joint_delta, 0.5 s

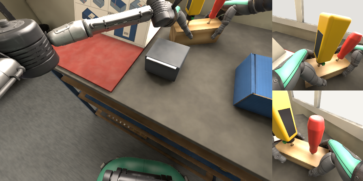R joints 81 32 -38 54 80 -69 -1, 733 -214 804, -14 47 -87, 96 26 -1, 86, tips 15 -3 124, 21 97 125, 4 99 125, -13 99 121, -28 95 107. L joints 98 16 -86 76 44 -42 103, 708 -117 818, 15 -68 -71, -98 -20 -1, 90, tips 15 4 124, 21 -101 125, 4 -101 125, -13 -101 121, -28 -102 104. Torso joints 112. Base. Head 8 41. Camera 213 12 1122, 50 10 -86, 13 -99 -4

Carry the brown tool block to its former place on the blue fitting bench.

R500500500499500500500493t500498500i500490500m500491500r500488500l500492502 L500500500500500500500479t500489500i500510500m500511500r500512500l501506503 B500500500 E500499
